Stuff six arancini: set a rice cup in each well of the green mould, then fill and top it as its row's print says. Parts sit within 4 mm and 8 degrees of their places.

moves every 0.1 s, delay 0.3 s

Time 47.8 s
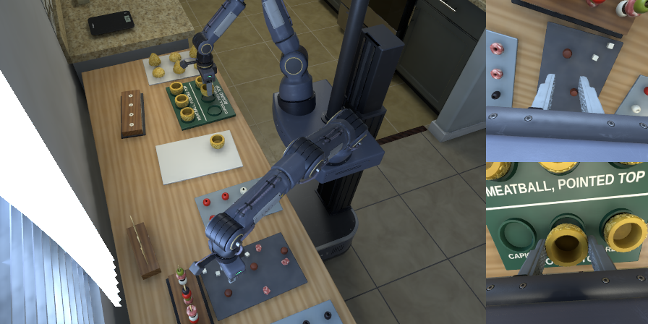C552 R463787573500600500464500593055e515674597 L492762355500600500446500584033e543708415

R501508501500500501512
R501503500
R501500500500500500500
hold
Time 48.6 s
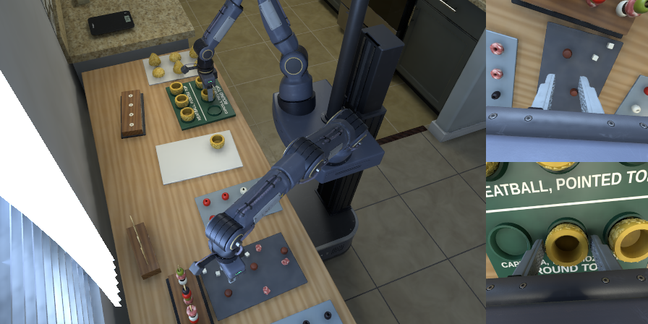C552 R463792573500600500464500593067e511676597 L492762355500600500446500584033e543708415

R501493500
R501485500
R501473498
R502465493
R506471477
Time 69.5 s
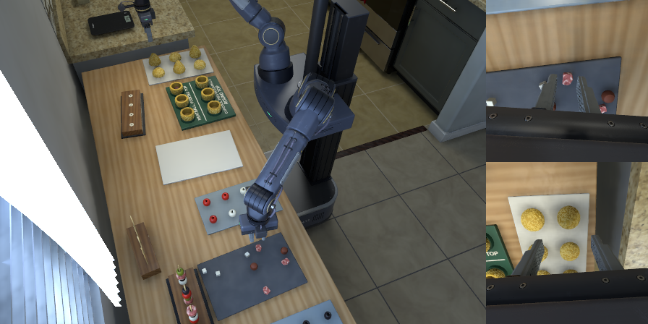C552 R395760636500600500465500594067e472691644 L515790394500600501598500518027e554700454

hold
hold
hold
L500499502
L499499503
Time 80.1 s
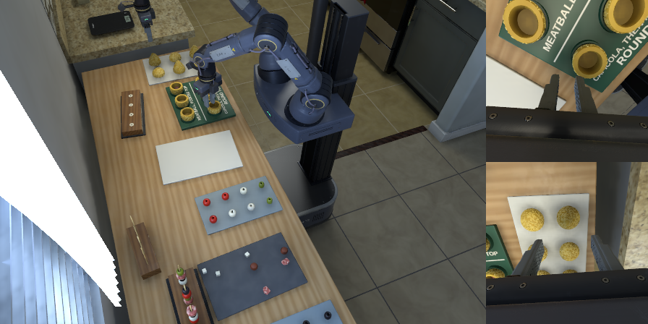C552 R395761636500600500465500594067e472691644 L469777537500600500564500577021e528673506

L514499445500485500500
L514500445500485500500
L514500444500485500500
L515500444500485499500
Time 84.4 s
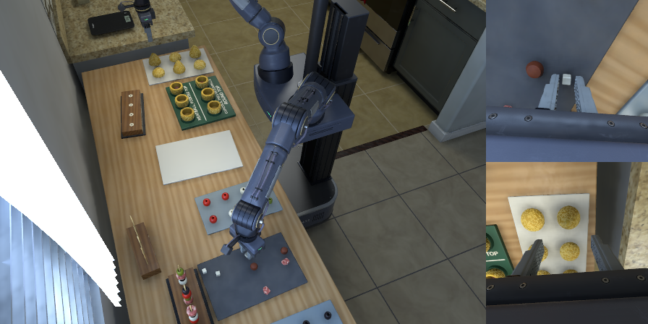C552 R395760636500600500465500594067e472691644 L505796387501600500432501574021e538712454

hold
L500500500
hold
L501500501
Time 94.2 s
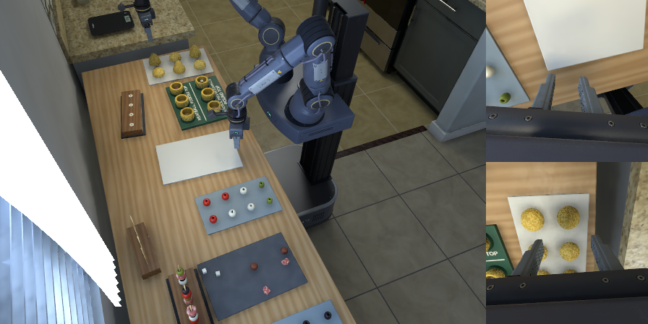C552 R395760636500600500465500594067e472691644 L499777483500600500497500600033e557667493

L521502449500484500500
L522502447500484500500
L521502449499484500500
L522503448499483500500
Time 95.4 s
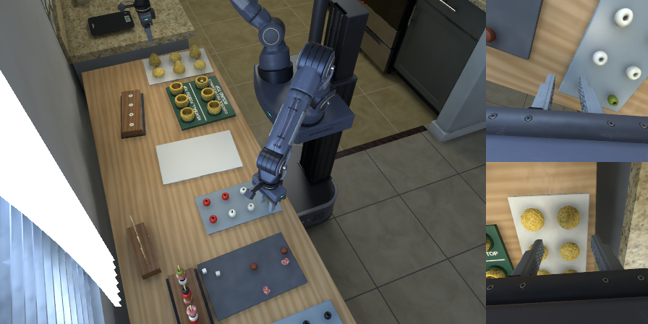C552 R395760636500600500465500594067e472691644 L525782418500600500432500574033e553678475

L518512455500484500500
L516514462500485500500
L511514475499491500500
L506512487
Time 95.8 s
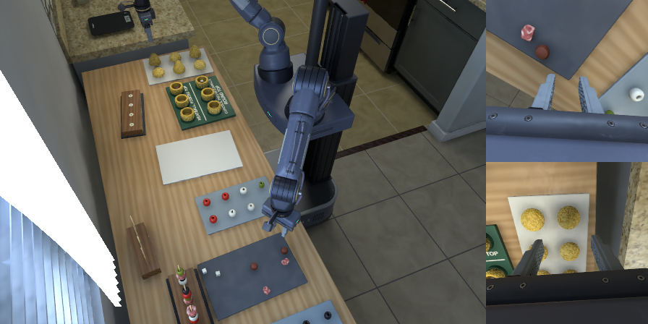C552 R395760636500600500465500594067e472691644 L533786397500600500417500555033e550690463

L502506495
hold
hold
hold
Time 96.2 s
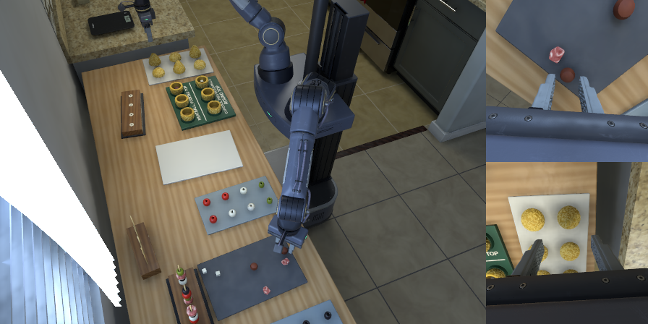C552 R395760636500600500465500594067e472691644 L536791389500600500413500549033e550697458

hold
hold
L500499502
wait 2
L501499501
hold
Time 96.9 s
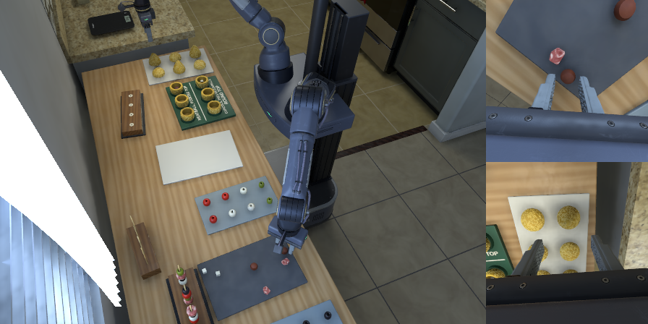C552 R395760636500600500465500594067e472691644 L536791389500600500413500549033e550696458

hold
L501502501
L501505501
L501508501
L500509501
L500508501
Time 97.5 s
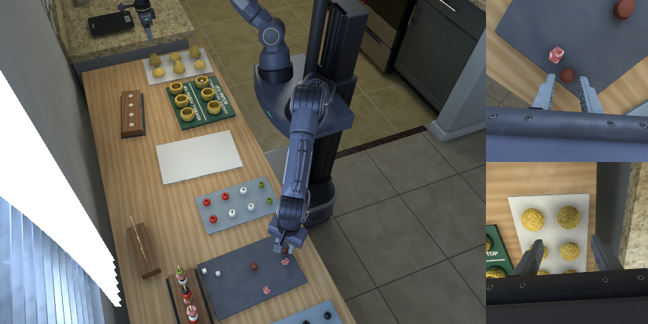C552 R395760636500600500465500594067e472691644 L536792390500600500413500549033e550697458

L501505501
L501502500
hold
hold
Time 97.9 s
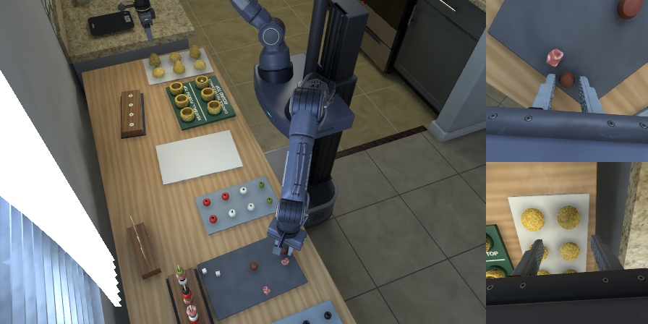C552 R395760636500600500465500594067e472691644 L536796390500600500413500549033e549698457

L501499501500499500488
hold
L501500501
hold
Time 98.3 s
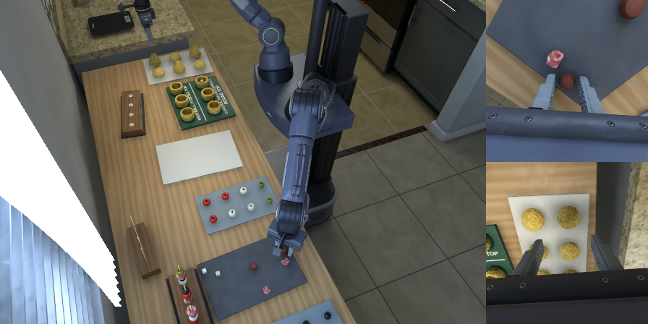C552 R395760636500600500465500594067e472691644 L536796390500600500412500548033e549699456

hold
hold
hold
hold
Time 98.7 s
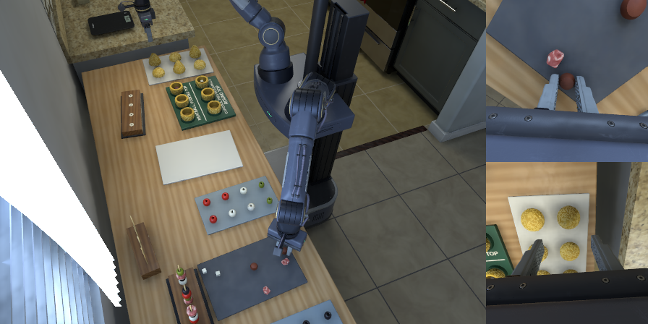C552 R395760636500600500465500594067e472691644 L536796390500600500412500548022e549699456

R501503501 L500492501
R501508501 L499484503500501501500
R501515502 L493476513500506501500
R501521503 L486473526500511500500
R502527503 L479474538500513500500
R502531503 L476479544500514500500
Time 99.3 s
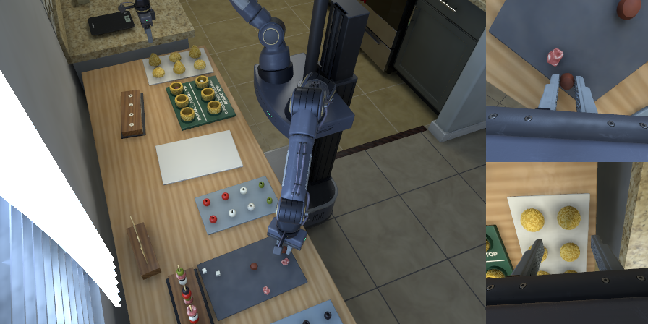C552 R395763636500600500465500594067e472692644 L535792390500600500413500549021e550695459

R502530502 L473484548500514500500
R501524502 L473488549501514500500
R501516502 L473490549501513500500
R502510501 L473491549500513500500
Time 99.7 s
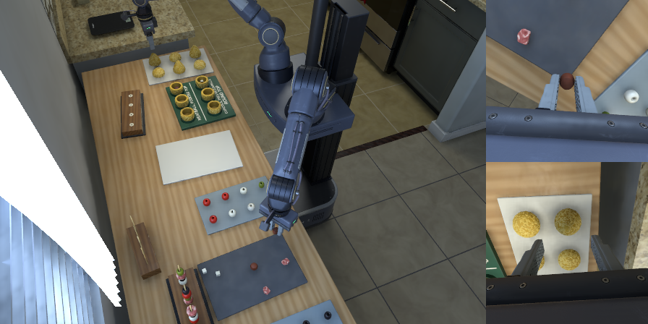C552 R395775637500600500465500594067e470695645 L526783406500600499424500565021e551682471

R502504501 L473493549500514500500
R501501500 L473494549501514500500
L472494550501514500500
L472495549500513500500
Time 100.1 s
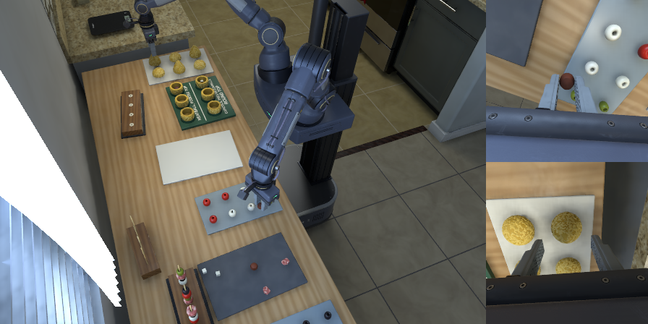C552 R395781638500600500465500594067e469696646 L514779427500600499438500579021e552674480

L473496548500513500500
L473496548500513500500
L473497548501513500500
L473498550501514500500
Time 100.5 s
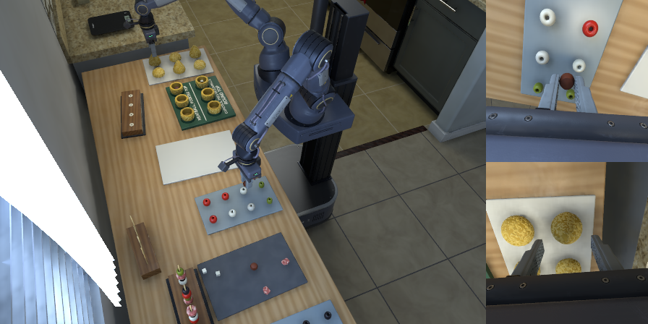C552 R395781638500600500465500594067e469696646 L502777448500600500456500590021e552671486

L473498549500514500500
L473498548500513500500
L473498549501513500500
L473498548501513501500
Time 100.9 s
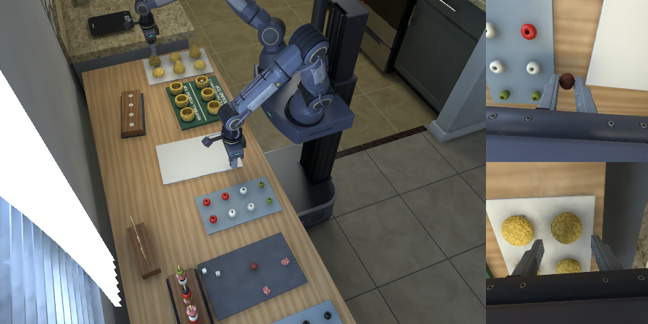C552 R395781638500600500465500594067e469696646 L490776469500600500474500597021e548669491

R501499500 L473499549500514501500
L473500548500514500500
L472500549501513500500
L473500548501513500500
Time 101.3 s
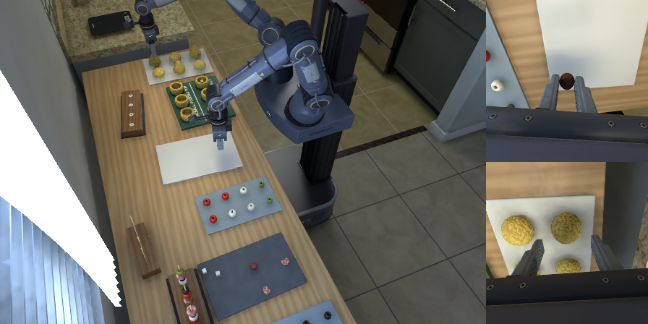C552 R395781638500600500465500594067e469696646 L478775489500600500494500600021e540670496

L473500548500513501500
L474500548500513501500
L473501549500514500500
L473501548500514500500
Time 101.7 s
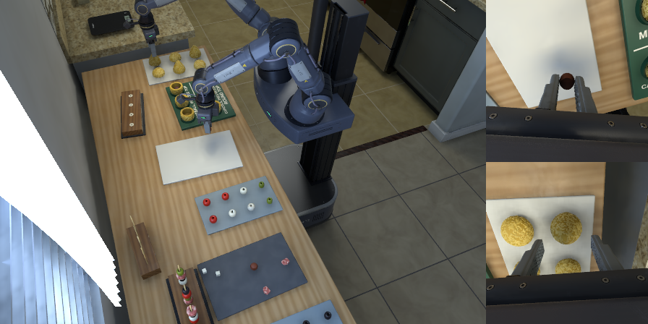C552 R395781638500600500465500594067e469696646 L466775510501600500514500599021e529673503

L473502548501514500500
L473502548501513501500
L473503549500513501500
L473503548500514501500
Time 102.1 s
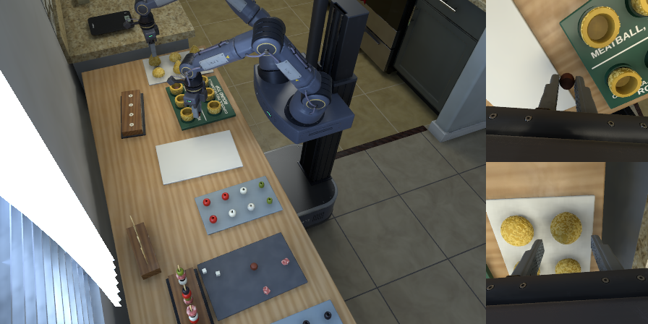C552 R395782638500600500465500594067e469696646 L454776531501600500533500594021e518679512

L475504544500514500500
L478504539501513500500
L485504528
L491504518500503501500
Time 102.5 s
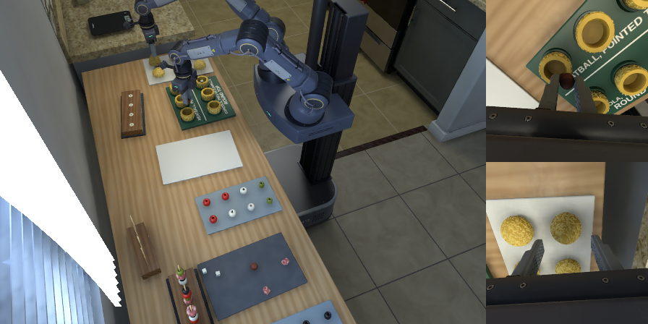C552 R395781638500600500465500594067e469696646 L442777552500600500552500586021e506688524

L497503508
hold
L501499499
hold
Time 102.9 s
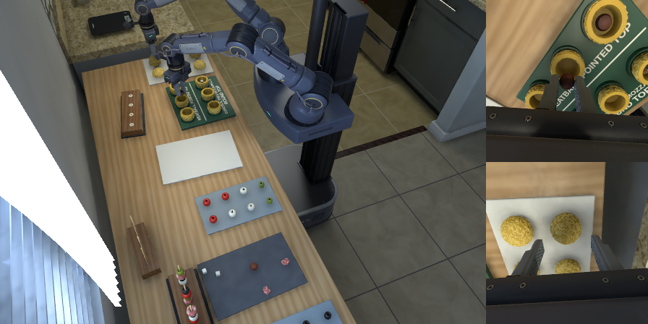C552 R395781638500600500465500594067e469696646 L436780563500600500560500580021e502694530

hold
hold
L502499498
hold
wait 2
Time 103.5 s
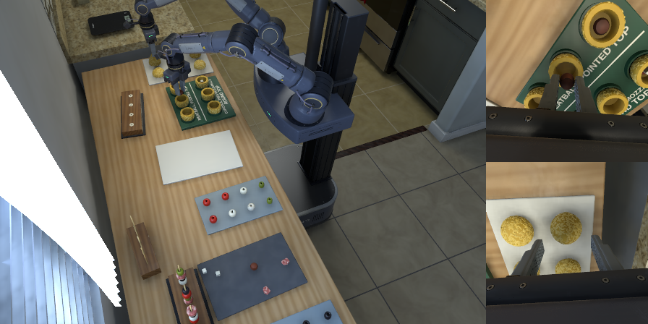C552 R395781638500600500465500594067e469696646 L436780563500600500560500580021e502694530

R501503499 L502502499
R500509499 L502506499
R501517499 L501511498
R501523499 L501513499
R501525499 L501511499
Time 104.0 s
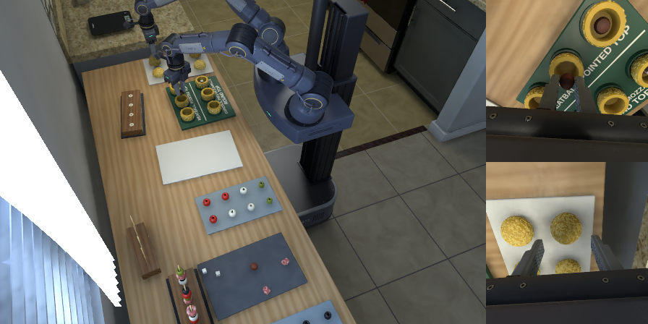C552 R395783638500600500465500594067e468697646 L436780563500600500560500580021e502694529

R502523500 L501508500
R502516500 L501506500
R501509500 L502504499
L502502499
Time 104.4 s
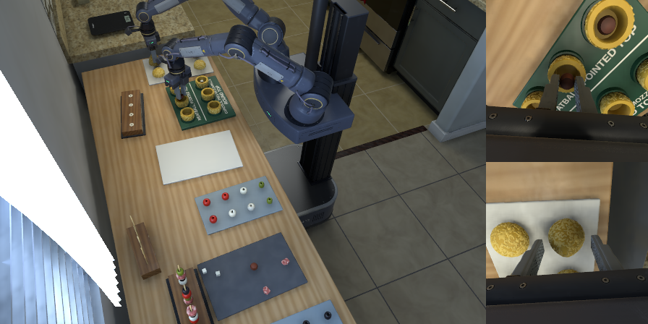C552 R395793637500600500464500593067e466701646 L436785562500600500559500580021e501696530

hold
R501498499500500500487 L501499500501500500512
R502499499
hold
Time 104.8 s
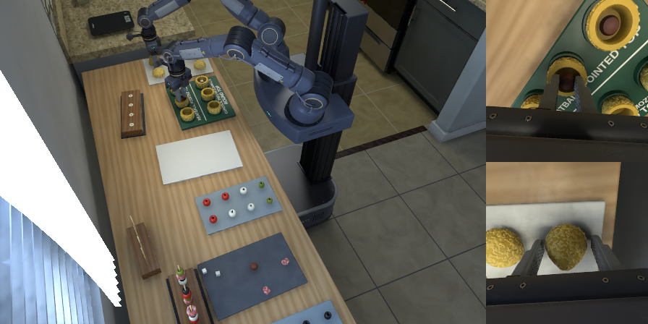C552 R395796638500600500465500594067e465702646 L436787562500600500559500580021e500697530

R501499500
R501499500
hold
hold
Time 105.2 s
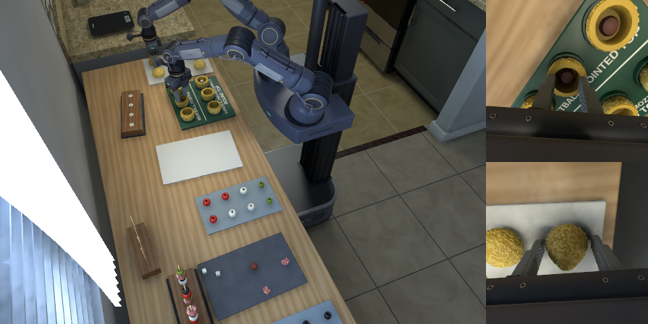C552 R395797637500600500465500593056e465703646 L436787562500600501560499580033e500697529

hold
R501495500 L502493498
R502491499 L504488494
R503483497 L511487482499501500500
R505478493 L519490468499502500500
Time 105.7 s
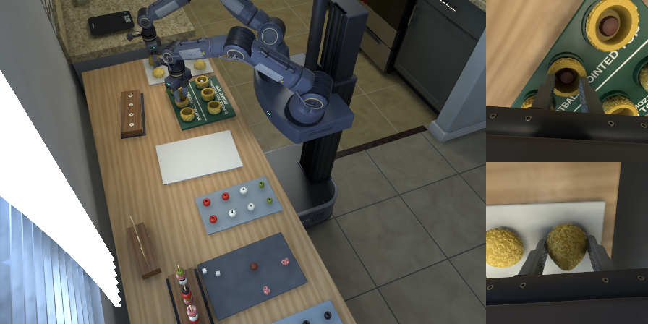C552 R395796638500600500465500593054e465702646 L436786562500600500559499580033e500696529

R509475486 L524492458500503500500
R514474478 L527493452
R518478472 L528495452500503500500
R520481470 L528495452500503500500
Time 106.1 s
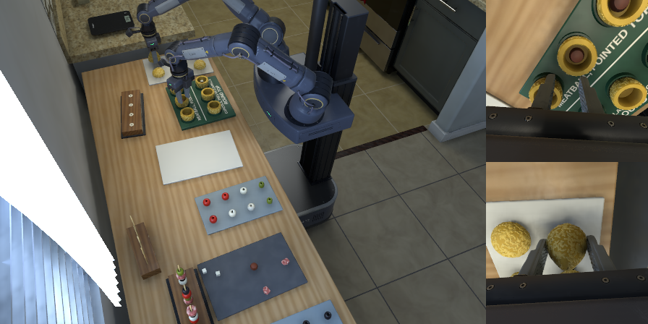C552 R396788635500600500465500594054e468697645 L442782550500600500561500579033e506688521

R521485468e510486494 L528496452500503500500
R521487467 L528497451500503500500
R522489466 L528497451500503500500
R521490466 L528497451500503500500
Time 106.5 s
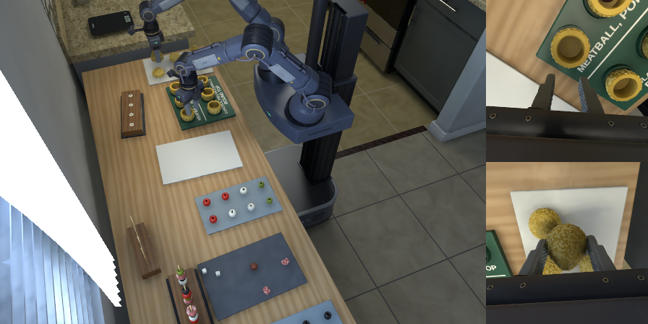C552 R404780623500600500465500594054e473689642 L454780530500600500565500576033e517681507

R522492465 L528498451500503500500
R522493466 L528498451500503500500
R522494465 L528498451499503500500
R522495466 L528498452
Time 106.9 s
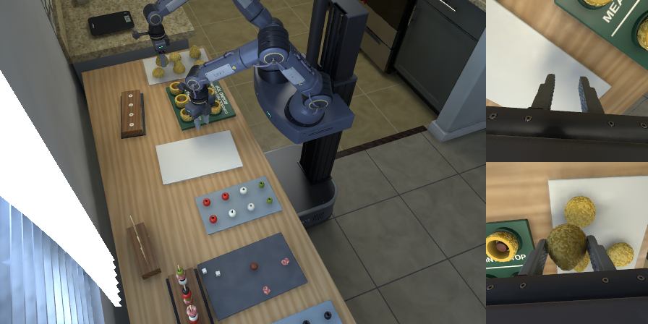C552 R413777608500600500465500594054e477684638 L465780510500600500568500573033e529676496

R521497467 L528499453500502499500
R521499468 L528499451500503499500
R518501472 L527500451500503500500
R515502478 L527499452500503500500
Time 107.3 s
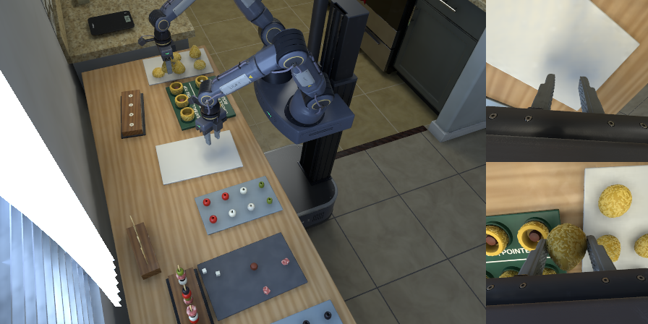C552 R421775594500600500465500594054e479681633 L476779489500600500571500571033e540674488

R510503486 L527499453500503500500
R506504492 L527500453499503500500
L527500453499503500500
L527500453500503500500
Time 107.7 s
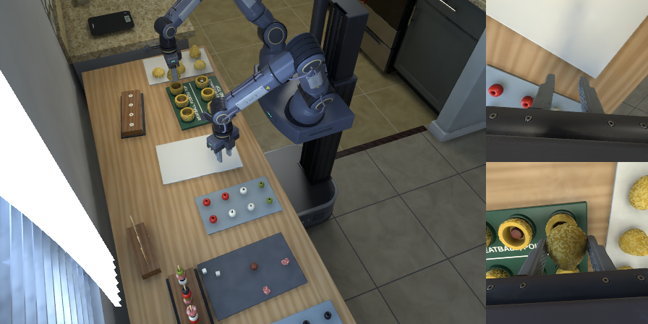C552 R427776584500600500465500594054e479680629 L488779468500600501574500567033e549674483

L528500452500503500500
L528501453
L528502452499502500500
L528502451499503500500
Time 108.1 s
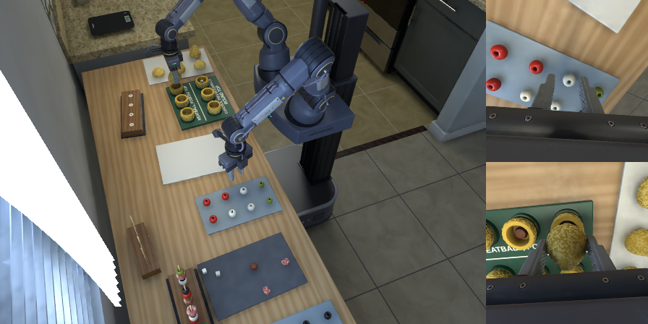C552 R428777583500600500465500593054e479680629 L499779448500600501577500564033e555675478

R501499500 L527502453500503500500
L528502452500503500500
L527503452499503500500
L527504454499503500500
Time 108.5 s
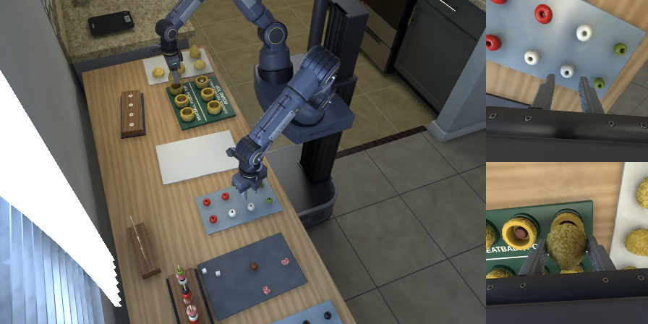C552 R428777583500600500465500594054e479680629 L510780428500600500579500561033e558678473

L526504454500503500500
L527505453500503500500
L527507454499503500500
L527509454499503500500
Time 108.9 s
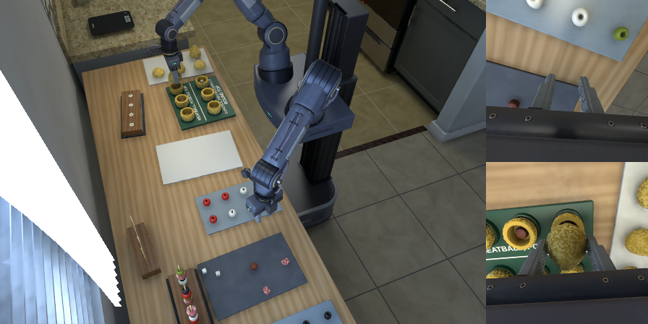C552 R428777583500600500465500594054e479680629 L522782407500600501582500558033e559686464

L524511458499503500500
L521513464
L513513477500501500500
L507511489
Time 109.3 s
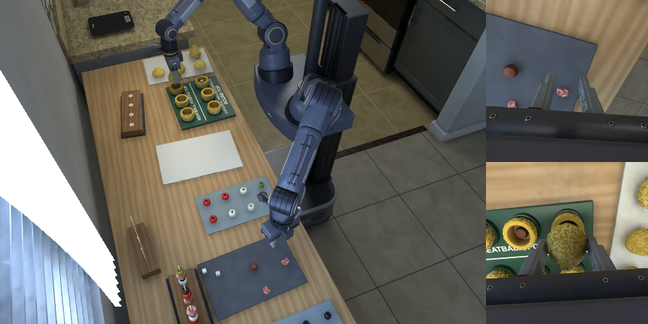C552 R428777583500600500465500594054e479680629 L533787387500600500584500554033e560698454

L503506497
hold
L501499501499500500500
hold
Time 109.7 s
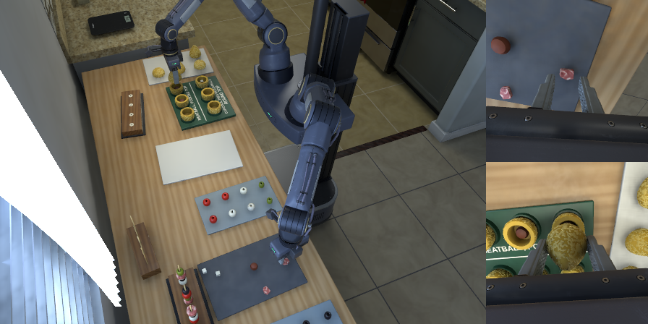C552 R428777583500600500465500593054e479680629 L536791380500600501585499553033e560706450

L500499501
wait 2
R500500502 L500498502
R500500503 L499498503
R500500503
